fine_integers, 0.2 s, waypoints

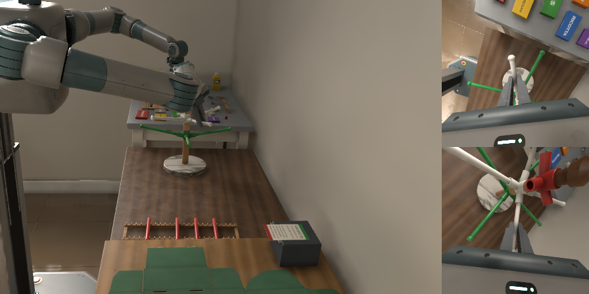R 592 299 251, 32 39 -87, 70 52 49, 11. L 485 484 251, -1 2 -100, 86 51 0, 11. Base. Camera 439 -1296 803, 14 92 -38, 99 -12 8
59196,29884,25091,12746,26282,7619,1075,48484,48374,25131,-15443,-27079,-204,1075,0,0,0

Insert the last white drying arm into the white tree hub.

58878,30387,24936,12742,26334,7693,0,48783,47852,24951,-15496,-27152,-159,0,6,3,-5
